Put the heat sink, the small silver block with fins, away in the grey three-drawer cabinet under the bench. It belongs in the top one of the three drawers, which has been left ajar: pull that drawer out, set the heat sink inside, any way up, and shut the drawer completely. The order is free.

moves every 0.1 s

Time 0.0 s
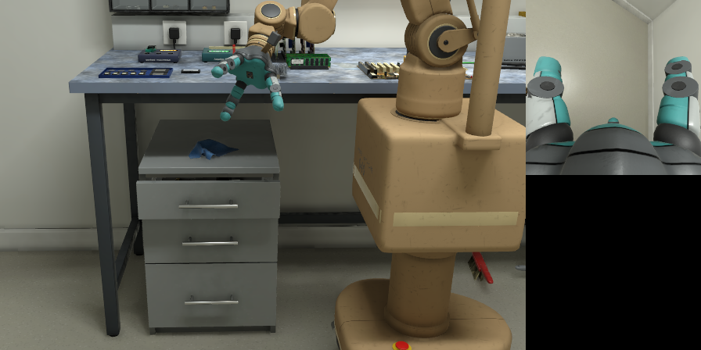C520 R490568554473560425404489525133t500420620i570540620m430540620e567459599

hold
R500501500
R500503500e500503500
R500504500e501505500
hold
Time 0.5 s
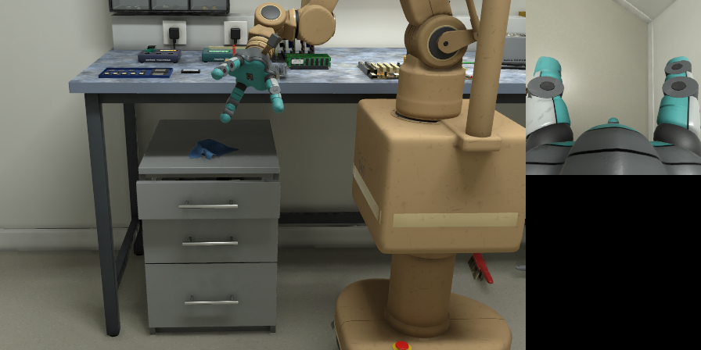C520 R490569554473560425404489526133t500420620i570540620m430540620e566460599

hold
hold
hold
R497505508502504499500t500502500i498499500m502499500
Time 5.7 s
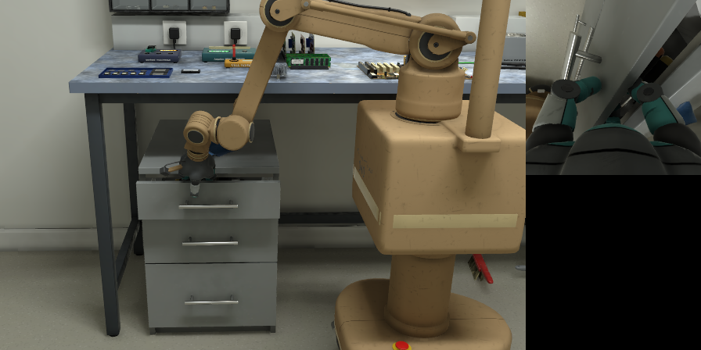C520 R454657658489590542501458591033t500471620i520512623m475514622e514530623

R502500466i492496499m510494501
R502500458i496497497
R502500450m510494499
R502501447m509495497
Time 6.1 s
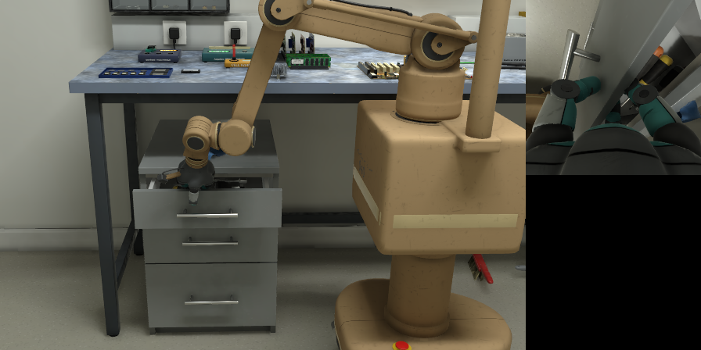C520 R455657641489590542500458591029t500470620i518510622m479512625e512528614

R502501446
R502501447t500501500m509495496
R502501446m509495496
R502502446500500500500
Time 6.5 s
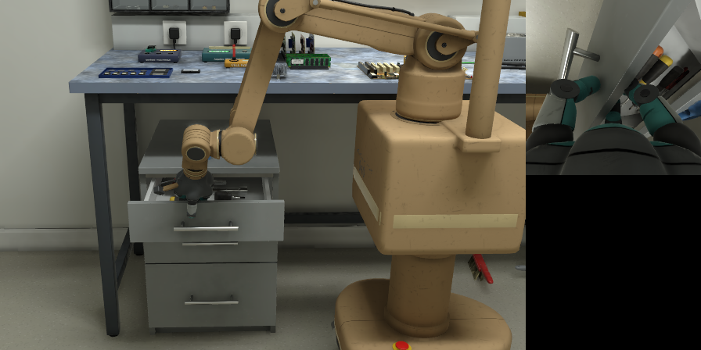C520 R456657620488590542500458591028t500469620i517510622m480511625e512527600

R502501446
R502501446
R502501446t500504498i496498498
R502501447t500508497i491495495m514492493
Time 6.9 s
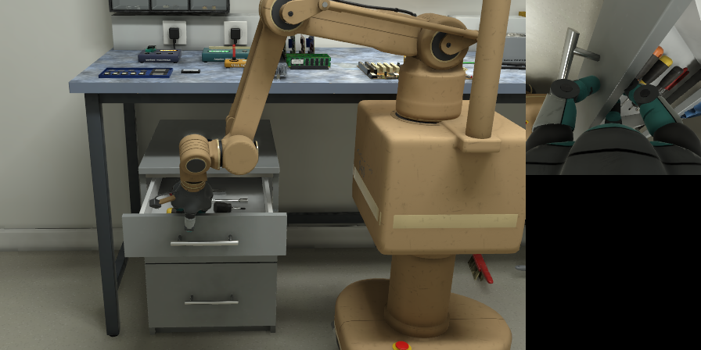C520 R457657599488590542499458591027t500469620i516509621m480511625e513528587

R502501452t500511494i487492490m519489488
R502501459i487493490m520488487
R501501468t500510495i491495493m517490489
R501501477t500509496i495497496m511493493
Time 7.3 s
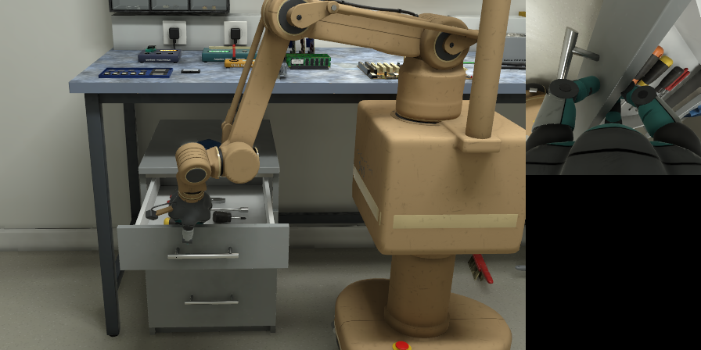C520 R457657584488590541499459591019t500469619i512507618m486508622e515529577

R501501487t500505498i501501499m503498497
R500501494t500498499i513507501m490506499
Rt500493500i520512501m481511499
Rt500493500i521512501m480512497
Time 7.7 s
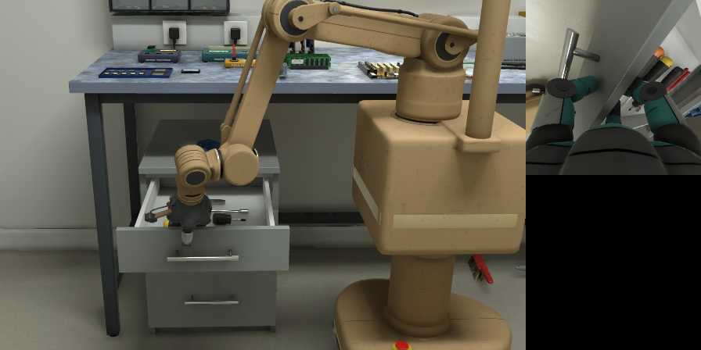C520 R457657581488590541500458591036t500465619i522513619m478513621e515529575

Rt500493501m481511497
Rt500497501i508505501m490506499
Rt500499500m496502500
Rm500500501
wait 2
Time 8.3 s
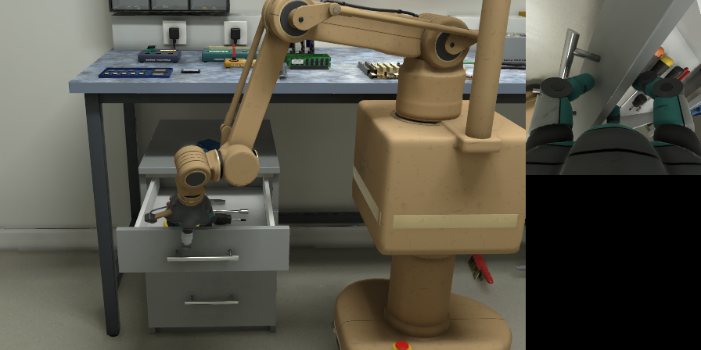C520 R457657581489590542500458591057t500461619i533519620m466520620e515529575

R500499501
hold
hold
hold
R501488500t500498500i502501500m499501500
